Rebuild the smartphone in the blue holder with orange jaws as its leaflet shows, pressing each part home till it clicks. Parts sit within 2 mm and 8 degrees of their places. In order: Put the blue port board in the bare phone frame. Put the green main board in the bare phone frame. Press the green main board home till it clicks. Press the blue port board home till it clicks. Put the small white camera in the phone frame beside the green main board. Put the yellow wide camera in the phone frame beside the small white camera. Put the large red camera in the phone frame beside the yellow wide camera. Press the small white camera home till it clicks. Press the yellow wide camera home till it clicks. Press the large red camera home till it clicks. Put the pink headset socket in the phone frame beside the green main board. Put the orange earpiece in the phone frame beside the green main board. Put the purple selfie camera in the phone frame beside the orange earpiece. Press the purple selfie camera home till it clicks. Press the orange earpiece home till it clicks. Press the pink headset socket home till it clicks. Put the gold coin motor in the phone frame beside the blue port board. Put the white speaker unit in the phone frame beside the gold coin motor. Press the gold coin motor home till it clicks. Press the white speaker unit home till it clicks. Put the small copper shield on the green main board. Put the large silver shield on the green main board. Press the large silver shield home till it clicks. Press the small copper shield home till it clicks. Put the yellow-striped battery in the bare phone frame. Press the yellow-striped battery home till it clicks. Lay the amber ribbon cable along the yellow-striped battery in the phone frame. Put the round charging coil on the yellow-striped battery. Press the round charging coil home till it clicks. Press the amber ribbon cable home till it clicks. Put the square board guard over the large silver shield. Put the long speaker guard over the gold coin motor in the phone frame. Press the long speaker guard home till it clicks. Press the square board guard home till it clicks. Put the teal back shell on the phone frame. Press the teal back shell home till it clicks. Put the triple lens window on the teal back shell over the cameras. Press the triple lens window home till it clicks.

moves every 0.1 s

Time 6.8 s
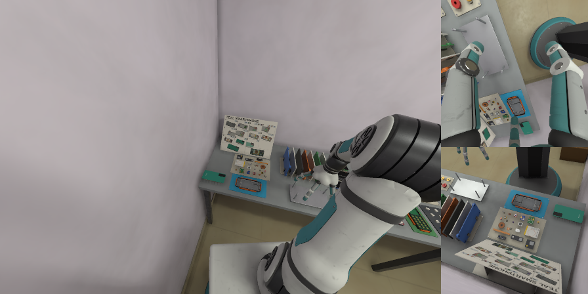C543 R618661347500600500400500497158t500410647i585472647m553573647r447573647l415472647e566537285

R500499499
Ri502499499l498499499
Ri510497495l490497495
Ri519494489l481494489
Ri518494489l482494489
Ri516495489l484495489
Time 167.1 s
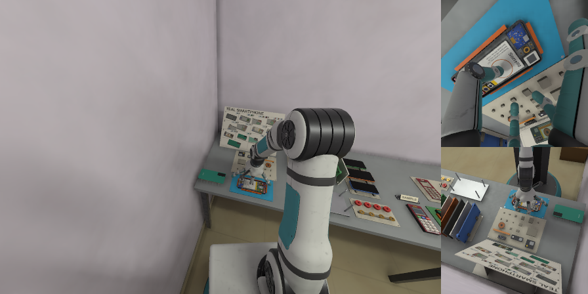C543 R548683381504599517525483595072t500456647i613463629m526536646r474536646l394466636e545543305

R501499500l496499497
Rl496499497
Rl496499497
Rl496499496
hold
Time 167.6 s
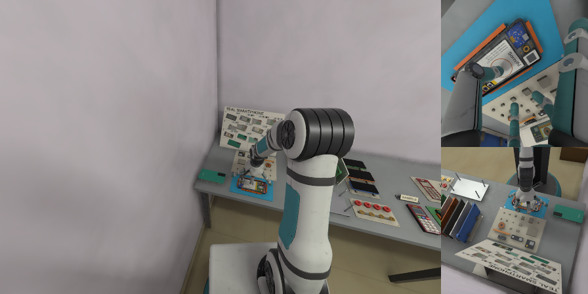C543 R548683381505598517526483595072t500456647i613464629m525536646r474536646l390465632e545543305

Rl497499497
R500500499
hold
R500504499
R501508499
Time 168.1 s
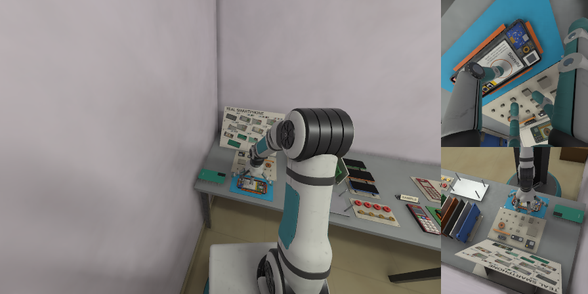C543 R548684381505598517526483595072t500456647i613464629m525536646r475536646l387464629e545544306

R501511499
R501512499
R501515500
R501518501
R502519502t500496502
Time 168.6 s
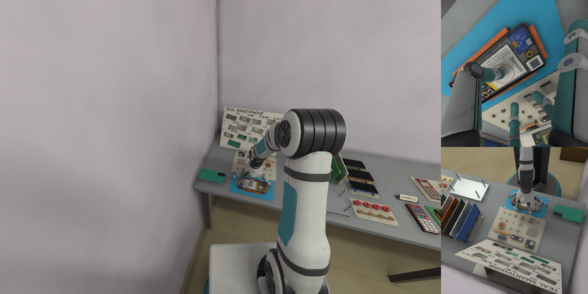C543 R548687381504599514525485596069t500460644i613464629m525536646r474536646l387464629e546546310

R502518503t500494504
R502511504504500499500t500492505
R502504504t500491506
R502498503t500490506
R502493501t500498500m499498498r501498498
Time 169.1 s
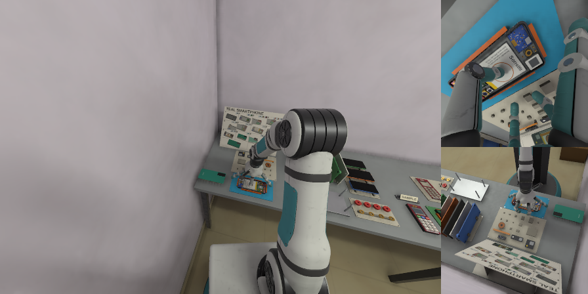C543 R548686381504599514525486596071t500457647i613464629m525536646r475536646l387464629e546545308

R501490500t500505493m497496494r503496494
R501487499t500511487m495493490r505493490
R501489499t500512488m495492489r505492489
R501494499t500511493m494492492r506492492
R501498499t500508497m494492496r506492496
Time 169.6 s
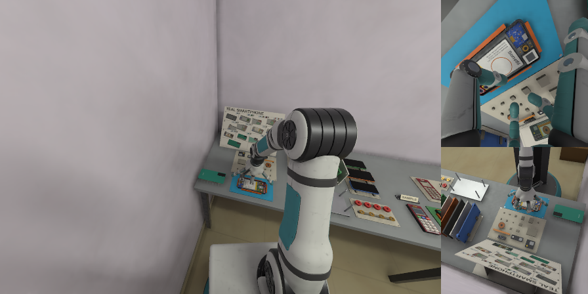C543 R548682381504599517525483595047t500469634i613464629m519526634r481526634l387464629e546543304

Rm494492498r506492498
Rm497495499r503495499
Rt500502500m497496500r503495500
Rt500505500m497496500r503496500
Rt500506500
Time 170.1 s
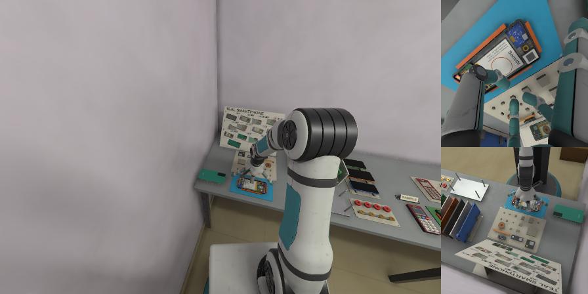C543 R548682381504598517525483595029t500476633i613464629m513518633r487517633l387464629e546543304

Rt500505500
Rt500501499m499498499r501498499l501500501
R504500502500501501500t500501500m499499500r501499500l500499500
R511501507500502501500t500504500m498497500r502497500
R521502515499504502500
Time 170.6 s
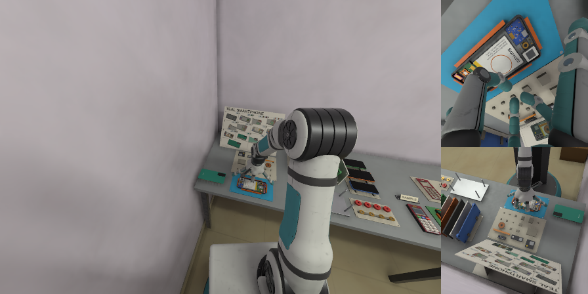C543 R550682383504599517527483595020t500481633i613464629m511514632r490514633l387463629e547544305

R531503524498507503500t500501500m500499500r501499500
R540504531497509503500t500502498i498500502m498498498r502498498l502501502
R547505535496511504500t500502500i500500499m499499500r501499500l500501500
R550506537496511504500t500502499i499500500m499499499r501499499l501501501
R551506538496511504500t500502499i497501502r501499499l503501502
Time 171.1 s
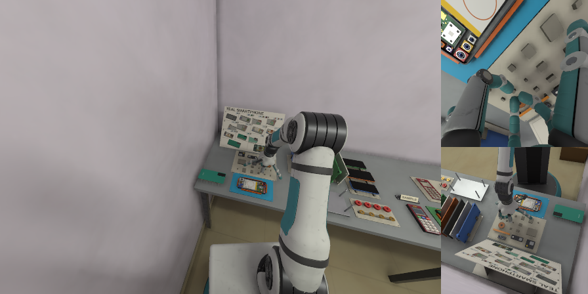C543 R571685399499600510543491590014t500485632i611464630m509512632r491512632l388464630e557554318

R547505536496511503500t500500501i502499499m500500501r500500501l499500499
R542505532496510502500t500500501
R532503524497507502500
R521502515499504501500
R512500508500503500500
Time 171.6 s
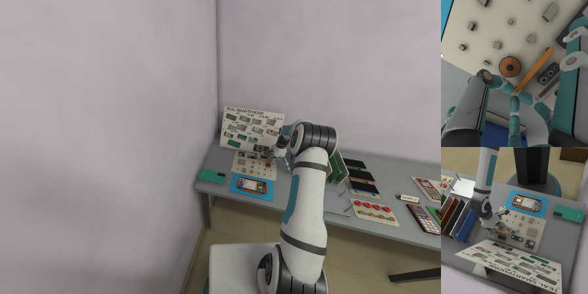C543 R590688414495600503556500583014t500485632i613463629m509512633r491512633l387464629e567570329

R506499504
R502499502
R500500500500500500500
hold
R500499499
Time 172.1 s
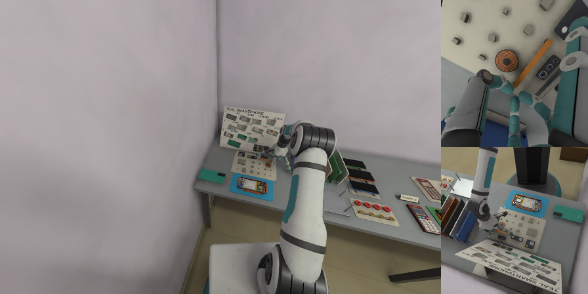C543 R592688415496600503558500582014t500485632i613463629m509512633r491512633l387464629e568572330

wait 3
R499499499
hold
hold
R500500499
R500503499
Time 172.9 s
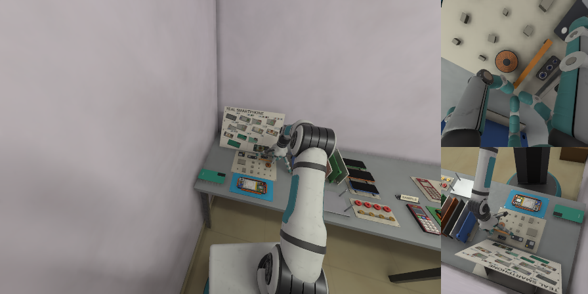C543 R592688415496600503558500582014t500485632i613463629m509512633r491512633l387464629e568572330

R500507499
R500507499
R500505499
R500503499
R500502499
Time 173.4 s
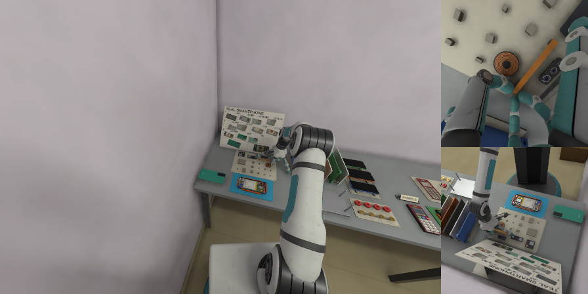C543 R592691415496600503558500582014t500485632i613463629m509512633r491512633l387464629e568573331

hold
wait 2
Rt500503500m498497500r502497500
Rt500505500m497496500r503495500
Rt500505500m497496500
Rt500505500m497495499r503495499
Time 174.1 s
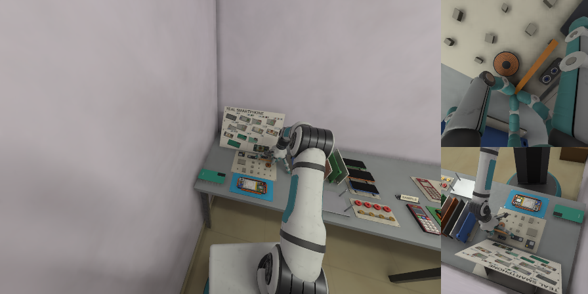C543 R592691415496600503558500582007t500489633i613463629m507510634r493509634l387464629e568574331

Rt500500499m499499499r504495501
Rt500501499m498498499
Rt500504497i498501502m497497497r502498497l502500502
R500500499i496502504r501500496l505501504
R500499499i494502505l506502505
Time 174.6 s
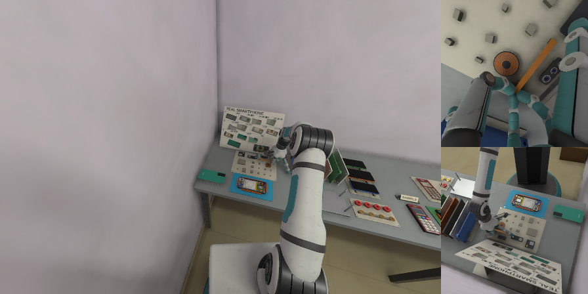C543 R592691415496600503558500582005t500489633i611464630m507510634r494506634l389464631e568574331

R500497499t500503498i495502504m498496497l506502505
R500495499i496501503l505502504
R500493499i495502504l505502504
R500494499
R500496499
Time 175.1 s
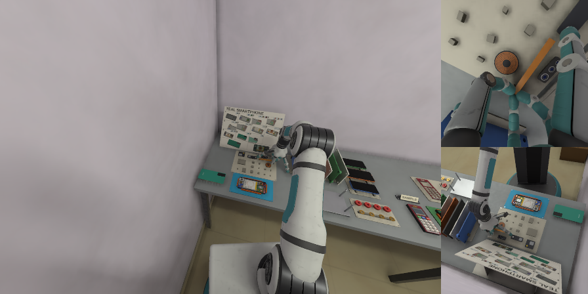C543 R592689415496600503558500582005t500489633i604467637m507509633r494507633l397467637e568572330

R500498499
hold
hold
R500496499
R499493498t500503497i499500500m499498499
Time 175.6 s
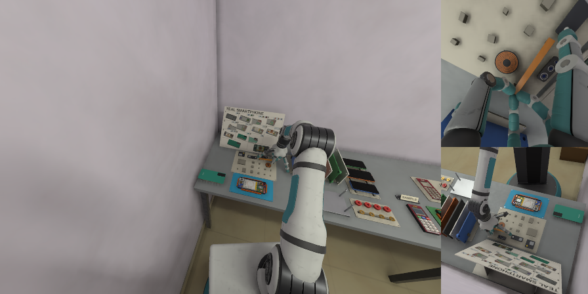C543 R592688415496600503558500582004t500489634i602467638m507509633r494507633l398467638e568572330

R496493493
R491495485499500501500
R483496474498501501500
R476498464497502501500
R469498455497502502500
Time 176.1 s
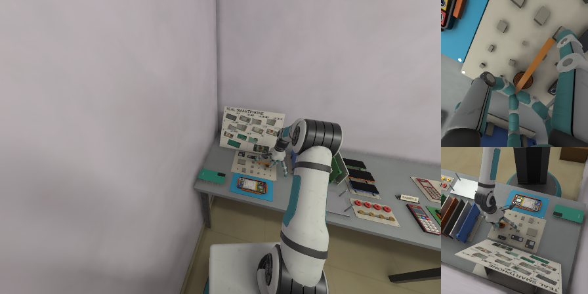C543 R585687405495600501559502581005t500489633i601467638m507509633r494507633l398467638e565564325

R465499449497502502500
R463499445496503502500
R463499444495503502500
R465499447495503502500
R467499451496502502500
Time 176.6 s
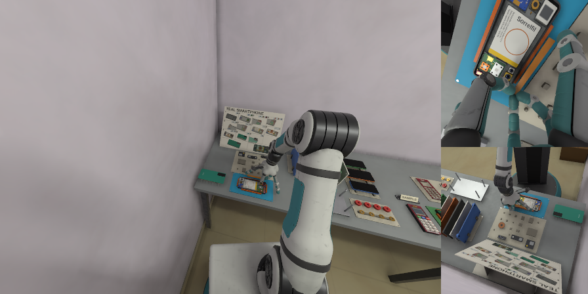C543 R564687374491599494563510577005t500489633i601467638m507509633r494507633l398467638e557549312

R473499459497502502500
R479500468497501502500
R488503480
R494505490
R498507496
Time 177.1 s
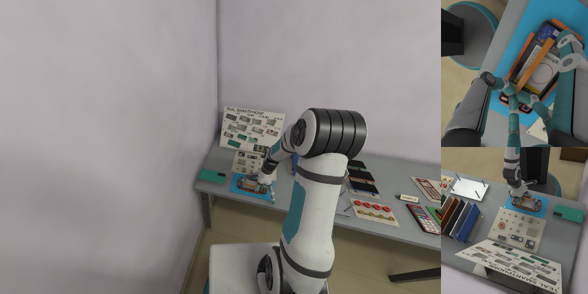C543 R556688362489599491564514576005t500489633i601467638m507509633r494507633l398467638e553545307

R500508499
R501507499500501500500
R501505499
hold
hold
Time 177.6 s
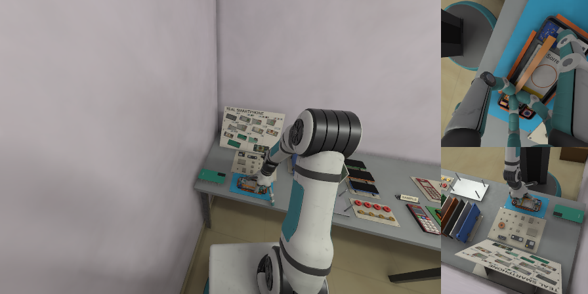C543 R556691362489599491564514575004t500489633i601467638m507509633r494507633l398467638e553546309

hold
Rt500502498m500499500r501499499
Rt500501500m500499500r500499500
Rt500499500m500501500r500501500
Rm501501500r499501500
Rt500498500m501502500r499502500
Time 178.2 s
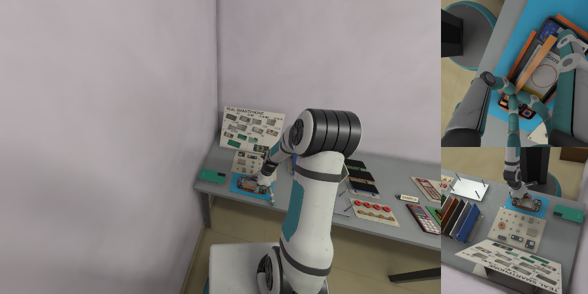C543 R556691362489599491564514575006t500488634i601467638m507509633r493507633l398467638e553546309

Rt500498500m501502500r499502500
Rt500497500m502503500r499503500
Rm502503500
Rr499502500
hold
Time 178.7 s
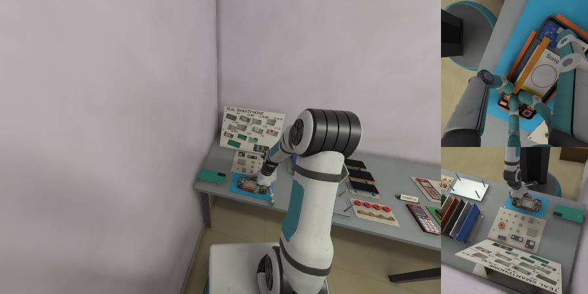C543 R556691362489599491564514575013t500485633i601467638m509512632r491510633l398467638e553546309

R500498499
R500496499m500500501
R502493502500501500500i504499498r500501500l497499498
R505492506500502500500t500500499i507498495m499499500l493498495
R510493516500506499500t500497499i508497494m501502500r498504500l492497494
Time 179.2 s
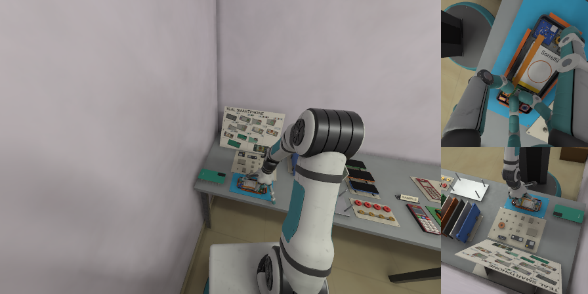C543 R557689364489599491566514574013t500485633i606466635m509512633r491511633l393465634e553546308

R516497527500511497500t500494500i507498494m503505500r496506500l494498494
R522499538501515496500t500491500i505498496m505508500r495508500
R526499546502518496500t500490500m506508500r494509500l496499496
R529499551502519496500l498499498
R529500552502520496500i501500499
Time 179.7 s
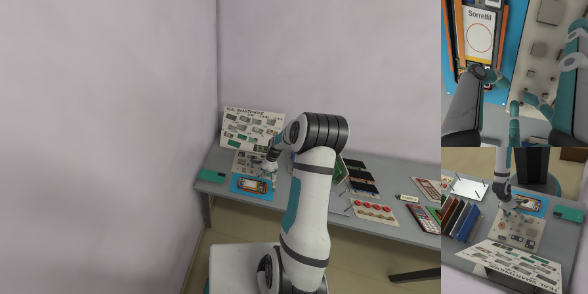C543 R570688388494600495586508550037t500473633i612463630m515521633r484521632l391465633e558554317

R528500550503519495500m501502500l498499498
R525499545503517495500l496499496
R520499535503514496500
R513499523502509498500
R508499513502505499500l498499498
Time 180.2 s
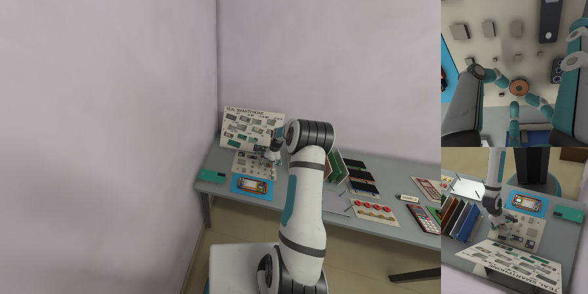C543 R580688407499600500596501527039t500472633i613464629m516522633r484522632l391465633e562565327

R504498506
R502499502501501499500
Rl496499496
R500499499500500500500
R500499499
hold
R500501499
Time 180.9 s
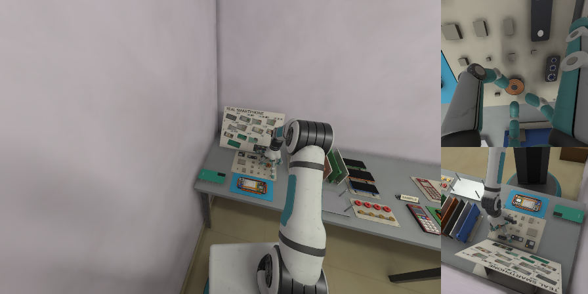C543 R581688408500600500597500526039t500472633i613464629m516522633r484522632l391465633e562566327

R500504499
R500507499
R500506499
R500504499
R500503499
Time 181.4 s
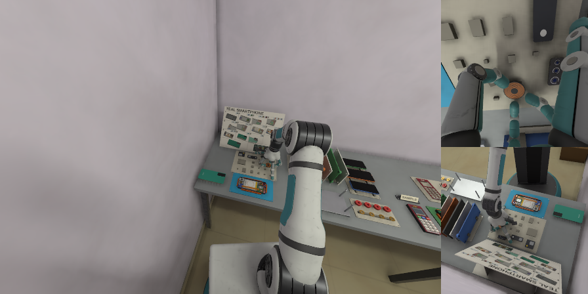C543 R581691408500600500597500526039t500472633i613464629m516522633r484522632l391465633e562567328

R500502499
hold
Rt500502500m499498500r501499500
Rt500505500m497496500r503496500
Rt500505500m497496500
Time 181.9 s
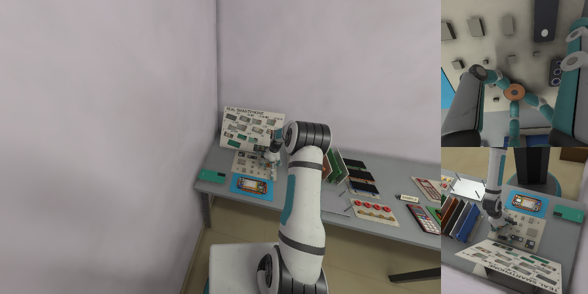C543 R581692408500600500597500526036t500474633i613464629m515521633r484521633l391465633e562568329

Rt500505500m497496500r503496500
Rt500500499m500499499r500500499
Rt500501498i497501503m499499499r501500499l498499498
Ri495501504l499499499
R500497499i495501504
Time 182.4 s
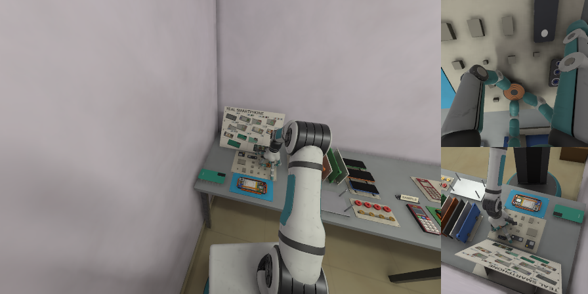C543 R581692408500600500597500526032t500476632i610464632m514519632r486519632l392465633e562568329

R500495499l499500499
R501493499i497501502
R501493499
R500494499l499499499
R500496499l498499498
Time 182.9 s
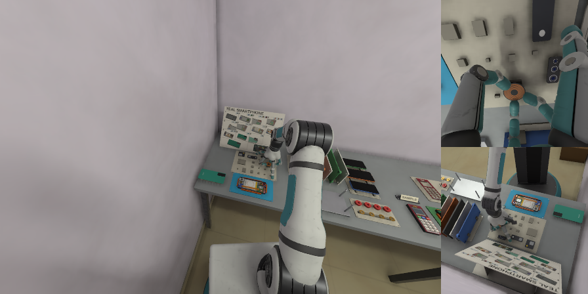C543 R581689408500600500597500526032t500476632i606465635m514519633r486520632l393466635e562566328

R500497499
hold
hold
hold
R499497498500501500500
R496495495500502500500
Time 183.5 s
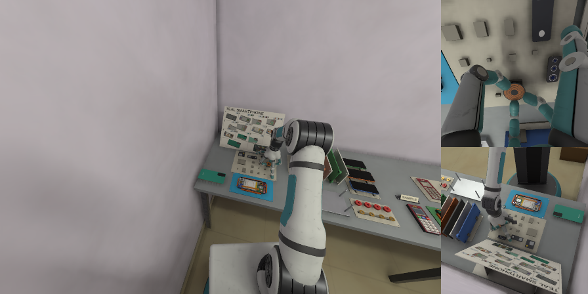C543 R581688407500600500597500525032t500476632i605466635m514519633r486520632l394465635e562566327

R487495486500505500500
R476497475500510500500
R465498464500515500500
R458498457500518500500
R454498453500519500500
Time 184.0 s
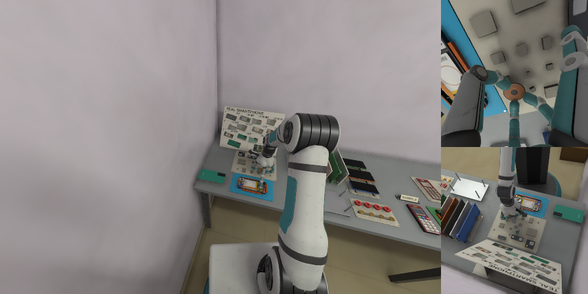C543 R567687394500600500600500505032t500476632i606466635m514519633r486520632l394465635e555555319

R454499452500520501500
R459500456500518501500
R466500464500515501500
R478501476500510500500
R488504487499505500500i500500501
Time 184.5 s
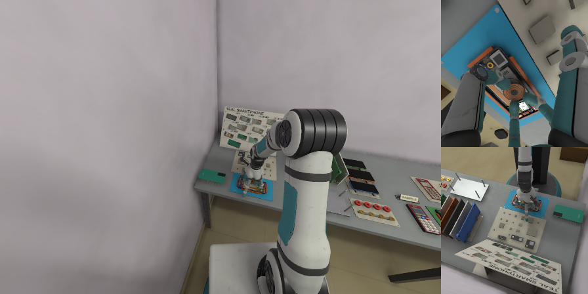C543 R547688373501600501597500475032t500476632i606465635m514519633r486520632l394465635e546546309

R496507494499502501500
R500508498
R501506499i501500499
R501504500i502499498
hold
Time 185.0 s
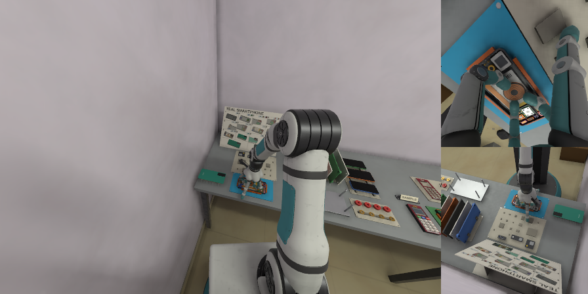C543 R546691372500600500596500474032t500476632i605465636m514519632r486520632l394465635e546547311

R501500499
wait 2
Ri502500499l499500499
Rt500501500i501500500m499500500r500499500l499500500
Rt500499500m500501500r500501500
Rm501501500r499501500
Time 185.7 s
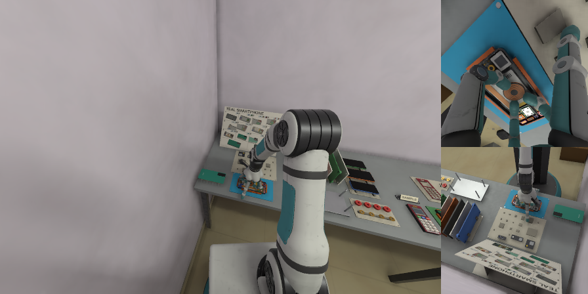C543 R546691372500600500597500474032t500476632i606466636m514519632r485520632l394466636e546547311

Rt500498500m501502500r499502500l500499500
Rt500498500m502502500l500499500
Rt500498500m502502500r499502500
Rl500501500
R500497499
R500494500
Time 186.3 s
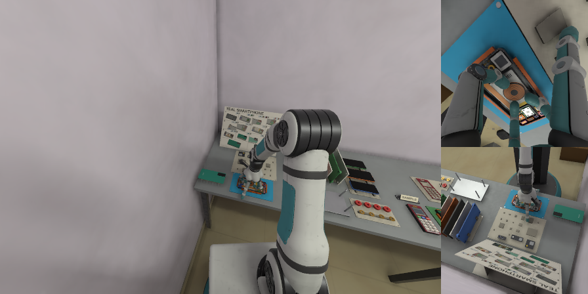C543 R546691372500600500596500474037t500473632i605466636m516521632r484522632l396466637e546547311

R501489500i503499497m500501500l496499497
R501485499i505498495l493497494
R505484498500500498500t500496500i507498494m502503500r498503500
R510486497499500495500t500493503i508498493m504506503r496506503
R515489495498500493500t500490507i507498494m506508507r494508507l496499497
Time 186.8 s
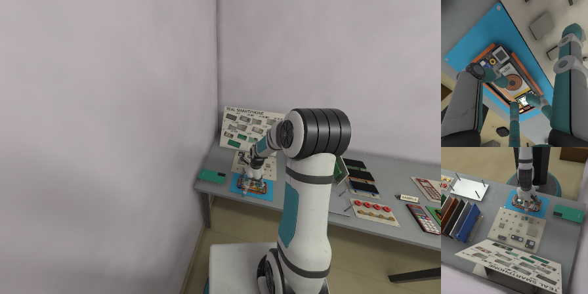C543 R548685372503600500596497474044t500470633i609465633m518524633r482524633l390464632e546544306

R519494494498500491500t500489511m507509511r493509511
R519498494498500491500t500490511m506509511r494509511
R515499496498500492500l498499498
R510499497
R505499498499499498500
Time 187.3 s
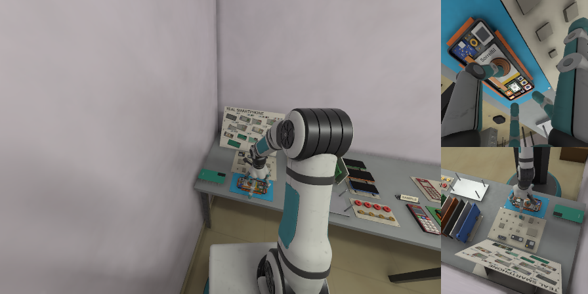C543 R556683370516599496595484474072t500457646i613463629m526536646r474536646l388463630e546544306

Rl499500499
hold
hold
Rl498500498
Rl498499498
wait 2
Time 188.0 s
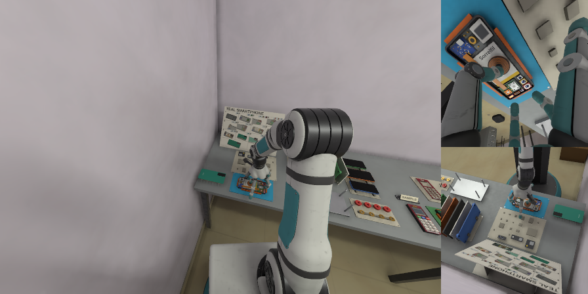C543 R556683370517598496595483475072t500456646i613463629m526536646r474536646l389464631e546544306

Rl499500499
R500500499
hold
hold
R501503499l498499498
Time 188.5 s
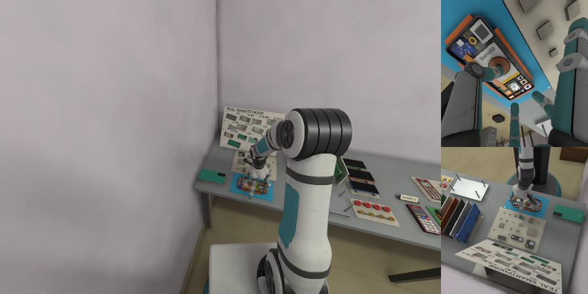C543 R556684370517598496595483475072t500456646i613463629m526536646r474536646l389464631e546544306

R501507499
R501510499
R501511499l499500499
R501515499t500498501
R502518499t500496502
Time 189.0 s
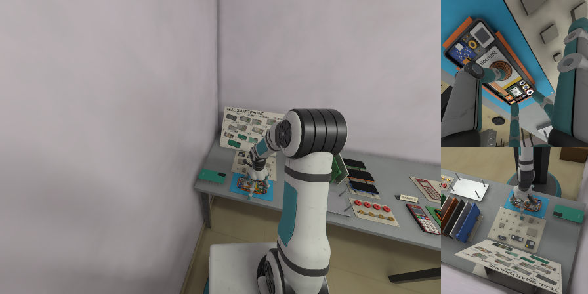C543 R555687371515599497596485475068t500462643i613463629m526536646r474536646l388464630e546546309

R504518498
Rt500491505
R506509498t500488506
R505501498t500487507
R504494498t500487507
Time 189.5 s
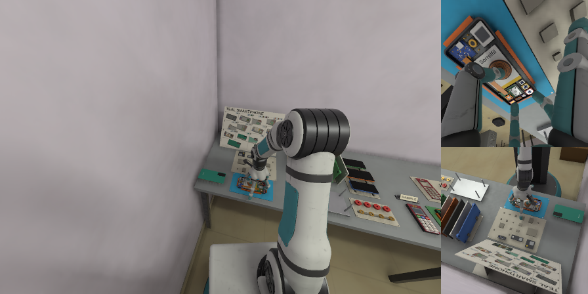C543 R556686370514599497596486475070t500458646i613463629m526536646r474536646l389464631e546545308

R502489497t500488505
R499491490
R497495481500500498500t500501499
R497498482t500506497
R498500488t500507497
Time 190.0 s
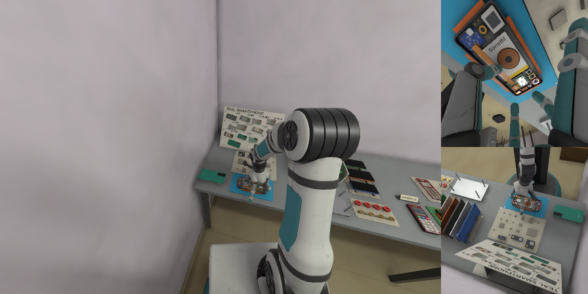C543 R555683364517599496595483475075t500452648i613463629m526536646r474536646l389464631e545542303

R500504494
R501508497
R501510498
R501511499
R501515499
